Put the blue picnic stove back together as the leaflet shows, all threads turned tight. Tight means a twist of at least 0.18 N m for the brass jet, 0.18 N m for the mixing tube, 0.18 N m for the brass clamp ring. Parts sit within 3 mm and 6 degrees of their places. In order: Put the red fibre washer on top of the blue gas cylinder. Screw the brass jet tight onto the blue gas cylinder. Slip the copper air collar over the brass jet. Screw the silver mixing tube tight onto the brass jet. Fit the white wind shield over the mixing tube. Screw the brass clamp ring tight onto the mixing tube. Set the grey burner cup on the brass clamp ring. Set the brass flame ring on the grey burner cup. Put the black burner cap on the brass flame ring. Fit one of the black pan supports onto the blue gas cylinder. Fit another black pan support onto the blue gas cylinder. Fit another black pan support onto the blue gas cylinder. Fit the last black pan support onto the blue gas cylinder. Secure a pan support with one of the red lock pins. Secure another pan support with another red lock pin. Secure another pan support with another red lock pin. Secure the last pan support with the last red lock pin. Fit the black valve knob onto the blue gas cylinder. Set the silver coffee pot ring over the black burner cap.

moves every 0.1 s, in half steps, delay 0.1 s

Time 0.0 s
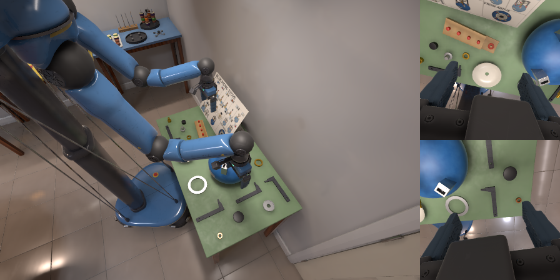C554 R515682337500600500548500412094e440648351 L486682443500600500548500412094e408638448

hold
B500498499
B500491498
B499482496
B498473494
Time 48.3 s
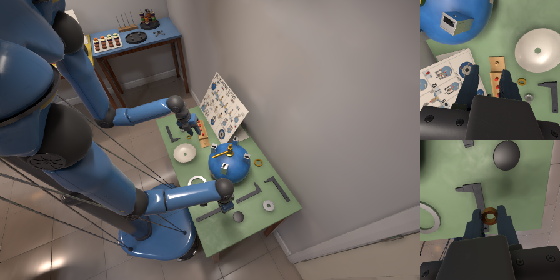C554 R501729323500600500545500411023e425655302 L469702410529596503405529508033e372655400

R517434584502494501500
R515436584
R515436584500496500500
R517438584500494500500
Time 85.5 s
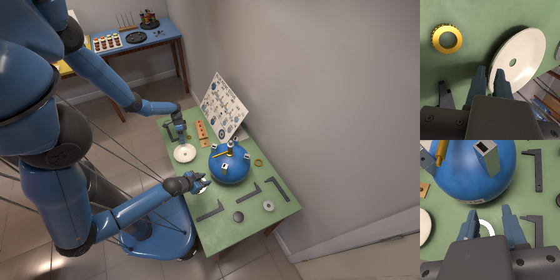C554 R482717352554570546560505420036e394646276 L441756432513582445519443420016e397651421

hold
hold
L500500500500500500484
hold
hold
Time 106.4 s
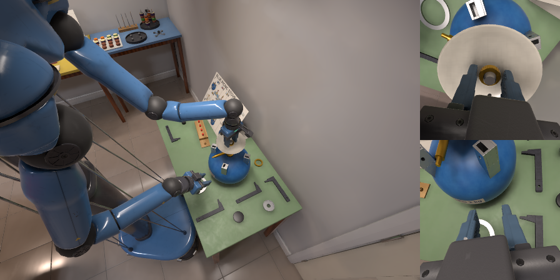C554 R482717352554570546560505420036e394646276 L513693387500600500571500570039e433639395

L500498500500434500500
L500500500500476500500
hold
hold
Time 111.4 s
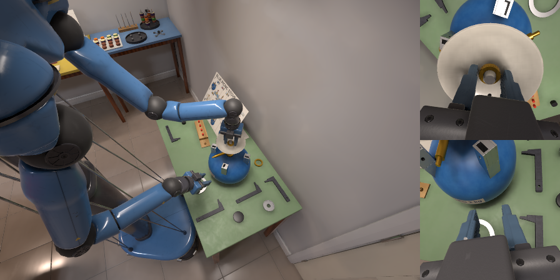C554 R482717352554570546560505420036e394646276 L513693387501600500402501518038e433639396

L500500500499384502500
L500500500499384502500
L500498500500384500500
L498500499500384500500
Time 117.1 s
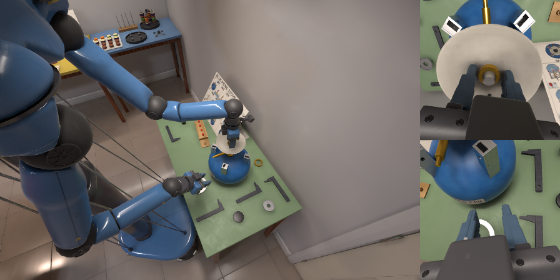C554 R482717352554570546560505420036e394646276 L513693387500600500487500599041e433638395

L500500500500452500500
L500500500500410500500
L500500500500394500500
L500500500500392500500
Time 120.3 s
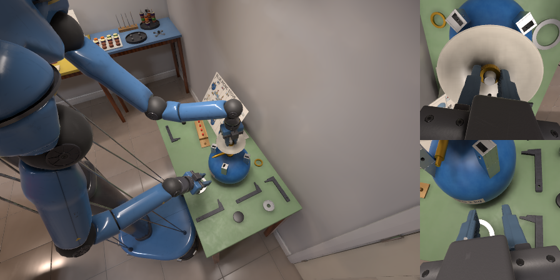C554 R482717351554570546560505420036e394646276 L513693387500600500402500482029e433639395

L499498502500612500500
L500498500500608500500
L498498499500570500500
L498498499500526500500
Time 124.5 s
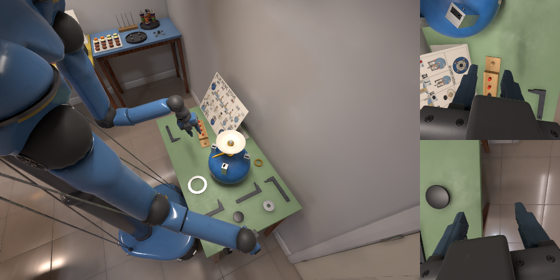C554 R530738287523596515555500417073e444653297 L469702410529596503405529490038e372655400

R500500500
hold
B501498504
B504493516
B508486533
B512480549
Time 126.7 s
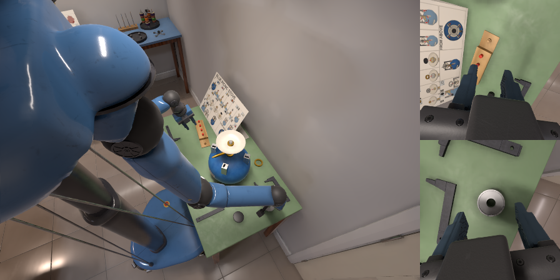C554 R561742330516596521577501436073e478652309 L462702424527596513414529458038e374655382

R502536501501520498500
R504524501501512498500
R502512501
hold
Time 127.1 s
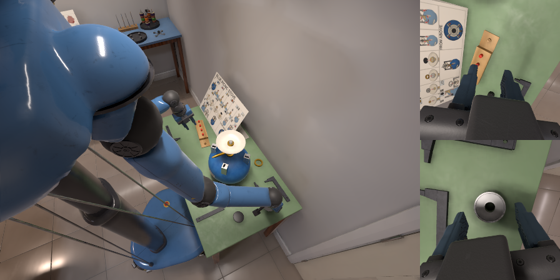C554 R561749330519596519569500428073e481651310 L461701424527596513414530458038e375655382

hold
hold
hold
hold
R499500502
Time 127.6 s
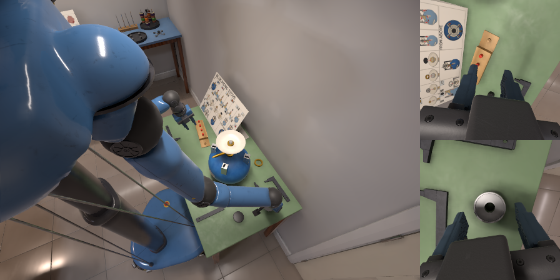C554 R561749330520596519569500428073e482651310 L461701424527596513414530458038e375655382

hold
hold
hold
R501510502
R503524505
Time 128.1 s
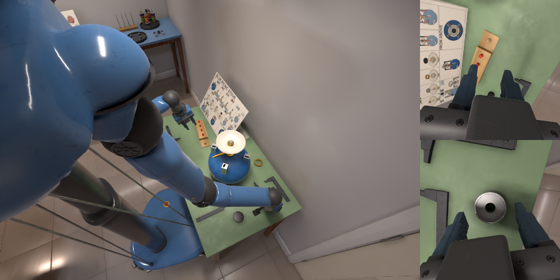C554 R561749330519596519569500428073e482651310 L461702424527596513414529458038e375655382

R506532508
R508536509501502498500
R507530506
R503520503
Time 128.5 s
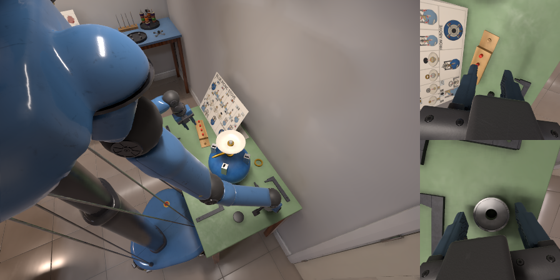C554 R562756332520596519569500427073e489649312 L461701424527596513414530458038e374655382

hold
hold
hold
R500500500500500500477
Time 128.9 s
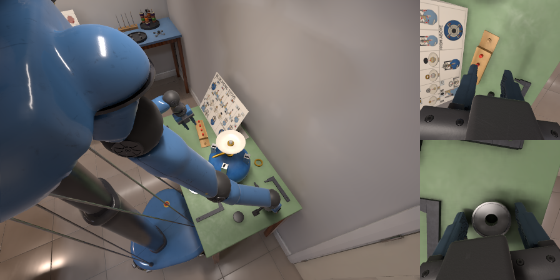C554 R563758332520596519568500427073e493647312 L461702424527596513414529458038e375655382

hold
hold
hold
hold
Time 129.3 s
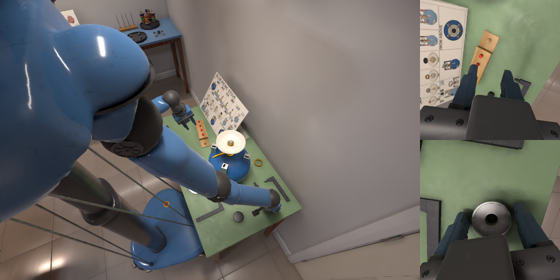C554 R563759332520596519568500427064e494647312 L461702424527596513414529458038e374655382

hold
hold
hold
R498482499
R497462497
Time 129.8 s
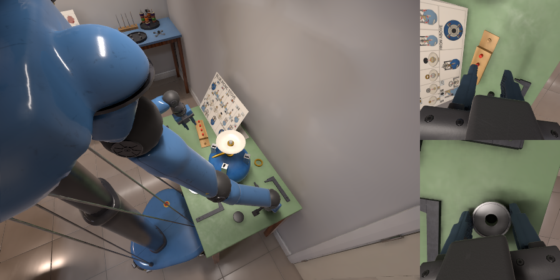C554 R563759332520596519568500427058e494647312 L461701424527596513414529458038e374655382

R492442498500498500500
R489424501
R483410510500498500500
R477402516500496500500
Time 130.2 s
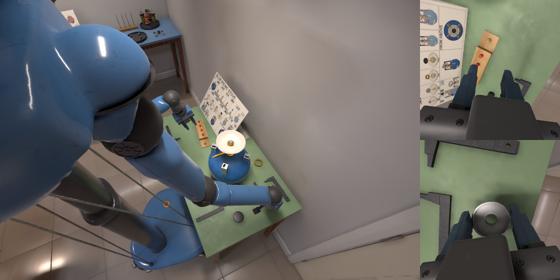C554 R562746332520596519569500428058e480652310 L461702424527596513414529458038e375655382

R472400523500494500500
R470404531500494500500
R469408537502494501500
R463410541502494501500
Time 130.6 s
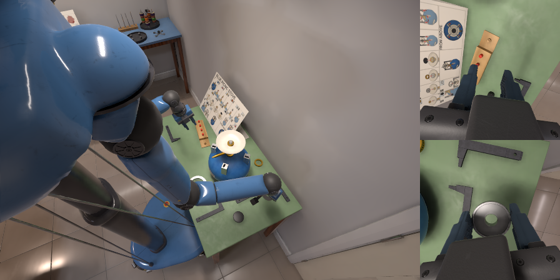C554 R556724337520596520571499430058e467654309 L461702424527596513414529458038e375655382

R459412548500494500500
R458416552500494500500
R457422556502494501500
R453426561502494501500
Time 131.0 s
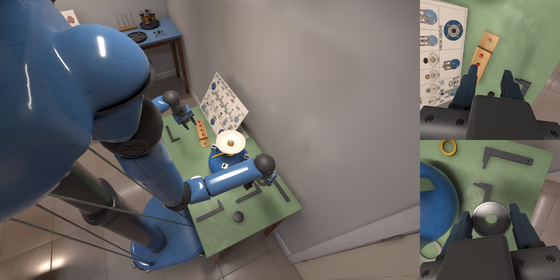C554 R547705346520596520574499433058e460655308 L461702424527596513414529458038e375655382

R450430565499494502500
R448434566499496502500
R446438572502496501500
R445444576501494502500
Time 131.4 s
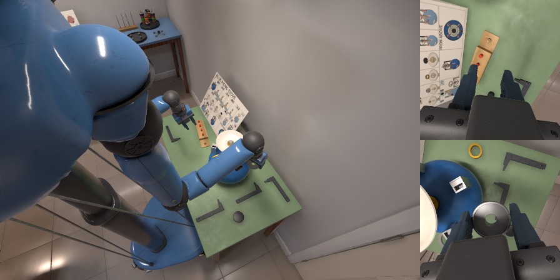C554 R536689360519596521577499436058e459655308 L461702424527596513414529458038e375655382

R442452577
R439462580499496502500
R441476581
R445492576
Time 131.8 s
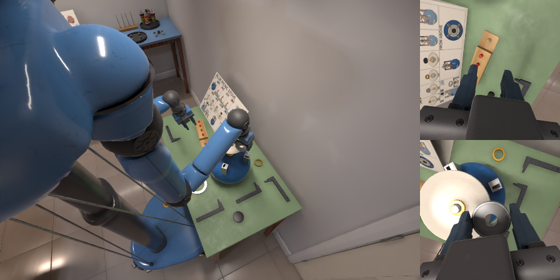C554 R523678376518596521578499438058e461655312 L461702424527596513414529458038e375655382

R462510553
R480520527
R493514510
R498506501
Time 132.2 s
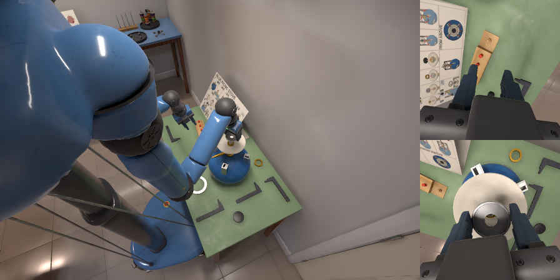C554 R514679388517596521579500438058e462655315 L461702424527596513414529458038e375655382

hold
R500500500500498500500
hold
hold
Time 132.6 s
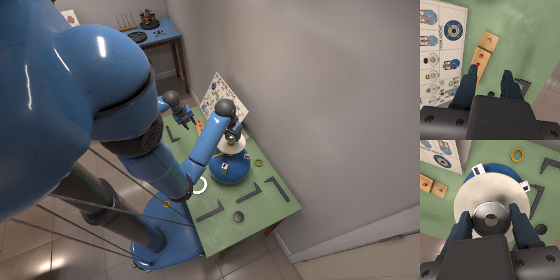C554 R514680388517596522579500439058e462655315 L461701424527596513414529458038e375655382

R500512500
R500526500
R500530500
R500526500
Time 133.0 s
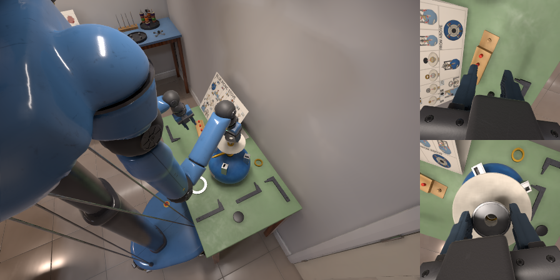C554 R514683389517596522579500439058e461655314 L461702424527596513414529458038e374655382

R500520500
R500514500
R500512500
R500514500
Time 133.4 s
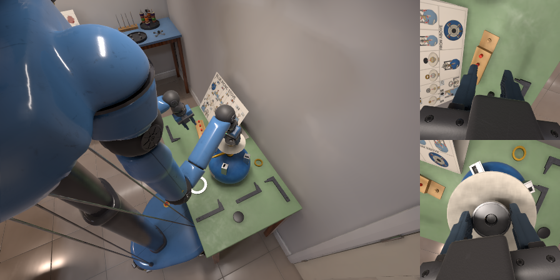C554 R514688389517596522579500439058e460655313 L461702424527596513414529458038e375655382

hold
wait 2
R500500500500500500510
hold
hold
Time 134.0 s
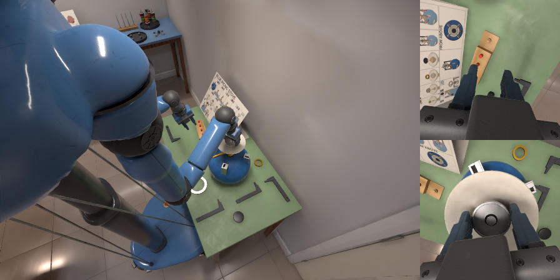C554 R514690389517596522579500439058e460655312 L461702424527596513414529458038e375655382

hold
R497490497
R494474492
R505458491500492500500
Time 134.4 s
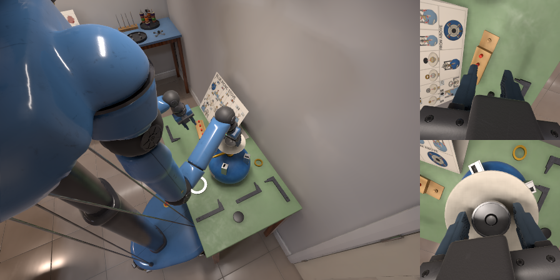C554 R514689388517596522579500439068e460655312 L461702424527596513414529458038e374655382

R528446491498480499500
R556450495498468499497
R585470502498456499500
R600496506496448499500
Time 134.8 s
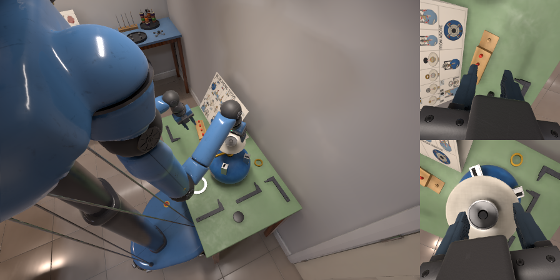C554 R519679387514596524587499451068e464654317 L461701424527596513414530458038e374655382

R601520511498444499500
R590542514500444500500
R579560515501444498500
R566576515501444498500
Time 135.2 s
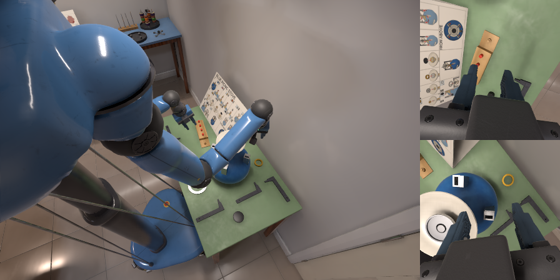C554 R541682389503597526600499491065e480650326 L462702424527596513414529458038e374655382

R555586518500446500500
R544592519502456501500
R536594519502466501500
R527580514502478501500
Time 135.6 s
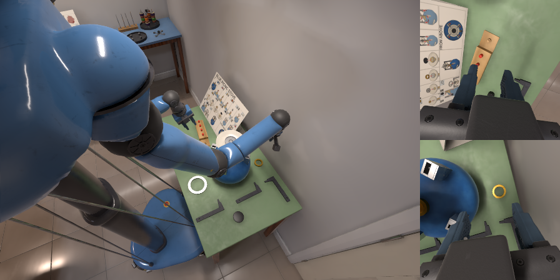C554 R554701393492596526595500530065e493643332 L461701424527596513414530458038e374655382

R518556509
R508532507
R501512502
hold
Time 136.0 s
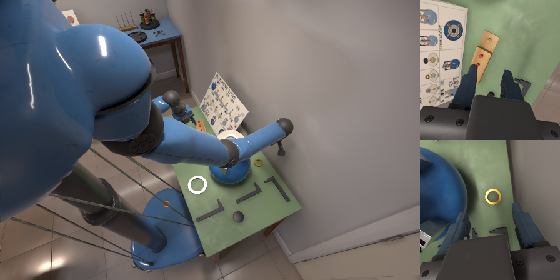C554 R559714395488596526592501540065e501637337 L462702424527596513414529458038e374655382

hold
hold
R500504500 L500502500
R500514500e499512502 L500512500e500512500
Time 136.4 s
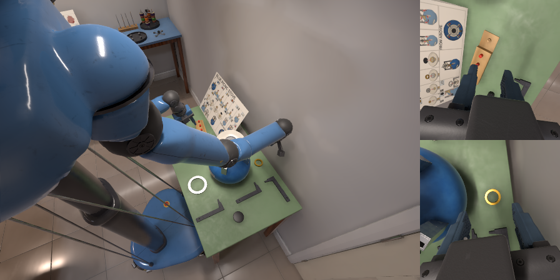C554 R559714395489596526592500539065e501637337 L461701424527596513414530458038e375655382

R500526500e500528500 L500526500e500528500
R500536500e500538500 L500538500e500538500
R500546500e501538502 L500546500e500540500
R500550500e501538502 L500548500e498540499
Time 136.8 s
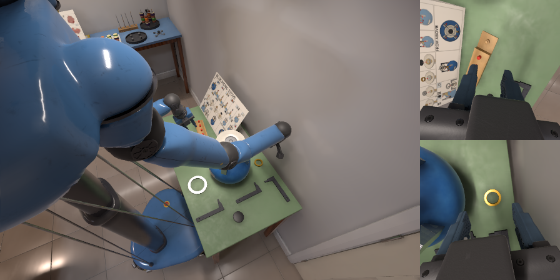C554 R559720395489596526592500539065e501642337 L461707424527596513414529458038e375660382

R500542500e499540502 L500542500e500540500
R502536501e500540500 L500538500e500540500
R500538500e500540500 L500538500e500540500
R500538500e498540499 L500538500e500540500
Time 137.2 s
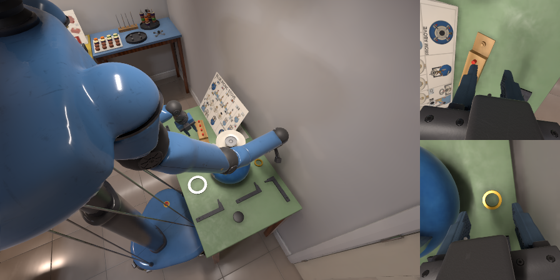C554 R559730395489596526592500539065e502651337 L461717424527596513414529458038e374669382

R500540500e500540500 L500540500e500540500
R500540500e500540500 L500540500e500540500
R500538500e498540499 L500538500e500540500
R500538500e498540499 L498538499e500540500
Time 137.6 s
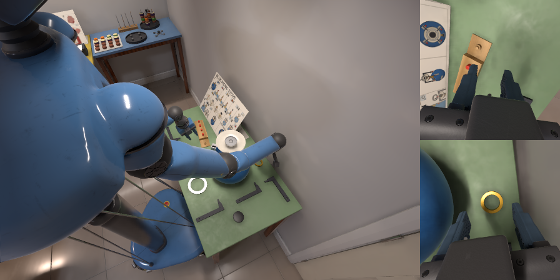C554 R559739395489596526592500539065e502660337 L461726424527596513414529458038e374678382

R500538500e498540499 L498538499e500540500
R500534500e498542499 L500534500e500540500
R500524500e494542498 L500526500e502540501
R498512499e496526499 L500512500e502522501
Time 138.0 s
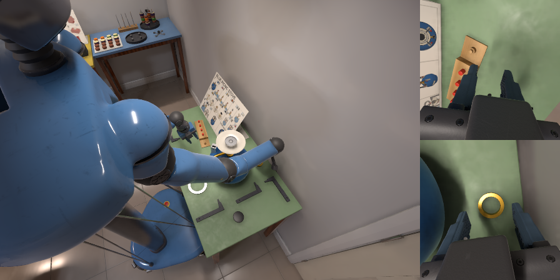C554 R559748395489596526592500539065e502669337 L461735424527596513414529458038e374687382

R498504499
hold
hold
R500500500
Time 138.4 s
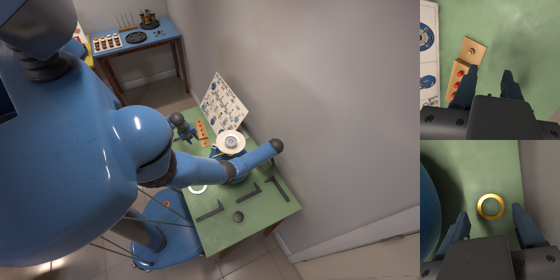C554 R559749395489596526592500539065e501672337 L461736424527596513414530458038e375690382

hold
hold
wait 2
R497512503
R496524505
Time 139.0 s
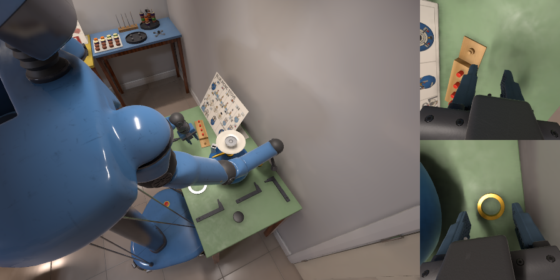C554 R559750396489596526592500539065e501672337 L461736424527596513414529458038e375690382

R495532509
R497536512
R498530508
R499520504499500498500
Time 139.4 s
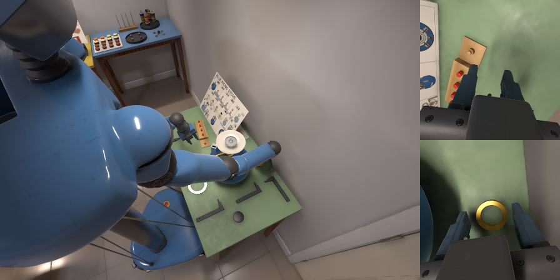C554 R558757398489596526592500539065e504669340 L461736424527596513414529458038e375690382

R498510501
R500502500500500500500
R500498500
R500498500500500500477
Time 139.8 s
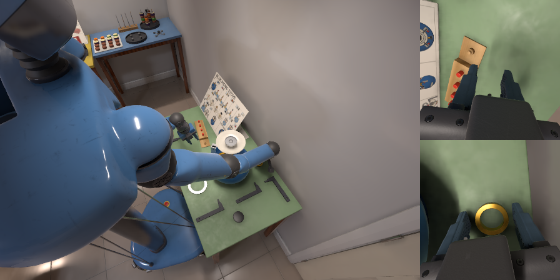C554 R558759398489596525592500540065e505668342 L461736424527596513414529458038e375690382

hold
hold
R500500500
hold
hold
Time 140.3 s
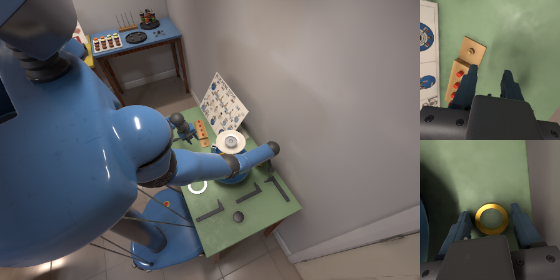C554 R558759398489596525592500540054e505668341 L461736424527596513414529458038e375690382

hold
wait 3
R501482498
R501462498
R499440502500502500500
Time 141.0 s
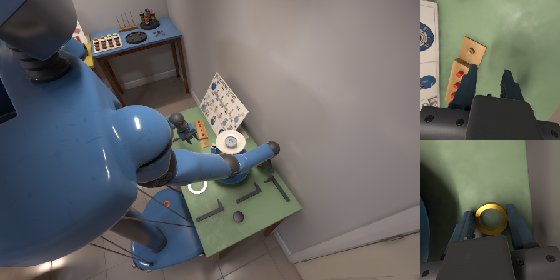C554 R558757398489596525592500540050e504669341 L461737424527596513414529458038e375690382

R498420508502506501500
R493406519502512501500
R490400528502518501500
R487400538502522499500
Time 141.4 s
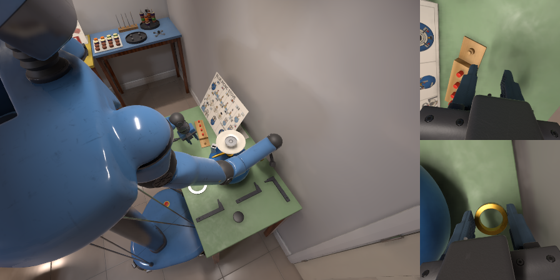C554 R557741400491596526594499535050e498674338 L461736424527596513414529458038e375690382

R485404544500526500500
R482406549500528500500
R481408553502528501500
R479414557502528501500
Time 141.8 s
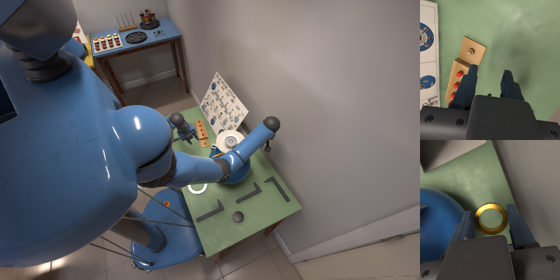C554 R554719409497596528599498516050e495674341 L461736424527596513414529458038e375690382

R478414562502530501500
R475418566501532502500
R472422567499532502500
R472424569499532502500
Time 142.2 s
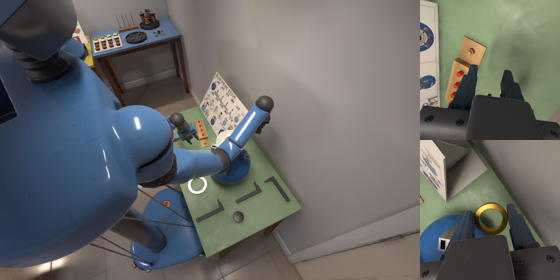C554 R549700422503596529600499492050e495669349 L461736424527596513414529458038e375690382

R471428573499532502500
R470432575499530502500
R468434574498528499500
R469436572498526499500
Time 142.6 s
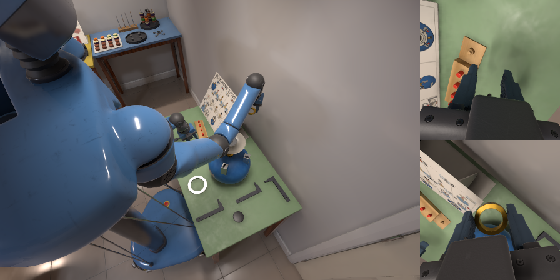C554 R542684439509596527595500468050e495660363 L461737424527596513414529458038e375690382

R470442568500522500500
R477454552500512500500
R487468532500504500500
R494482515
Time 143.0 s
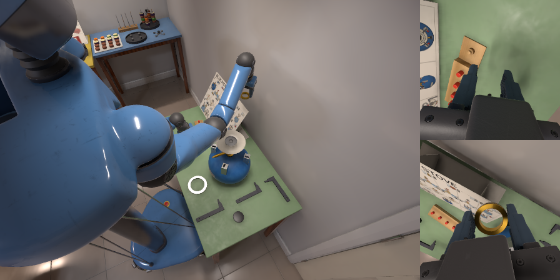C554 R536672453513596524589499454050e493648375 L461737424527596513414529458038e375690382

hold
hold
hold
B499500500
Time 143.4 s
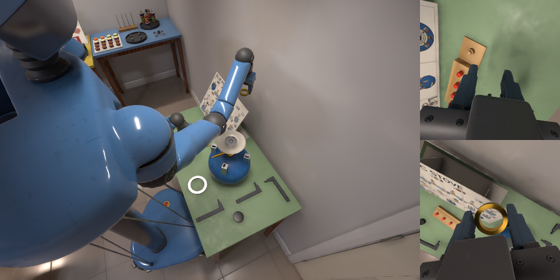C554 R535670455513596524588500453050e493646376 L461737424527596513414529458038e375690382

B495498500
B486493500
B476487500
B467482500
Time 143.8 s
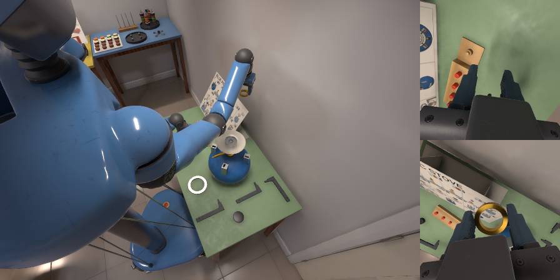C554 R534671453513596524589499453050e492646373 L461737423526596512414529458038e373690379

B460478500
B455475500
B451473500
B449472500
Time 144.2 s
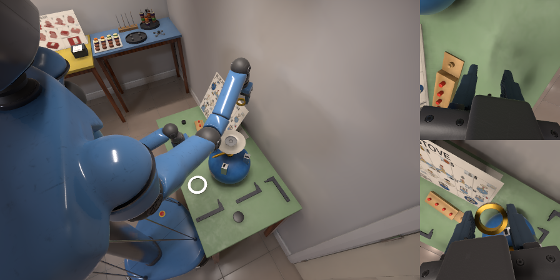C554 R528670434513596524589500453050e486646355 L454736403527596513414529458038e368690360

L500500500 B448472500
B449473500
B453474500
B458477500
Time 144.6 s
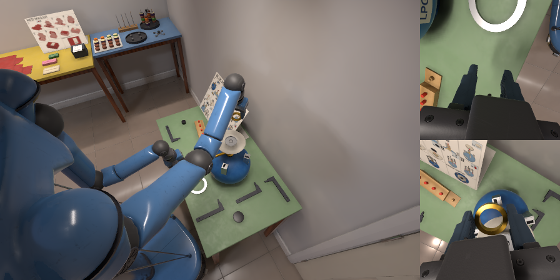C554 R520670409513596524589500453050e478646330 L446737378527596513414529458038e359690335

B464480500
B471485500
B481489500
B490494500
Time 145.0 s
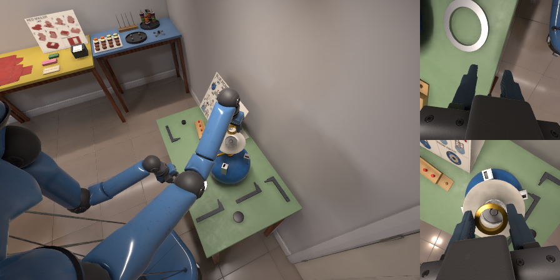C554 R514669390513596524589500453050e472646312 L440736359527595513414530458038e353690317

hold
hold
hold
hold
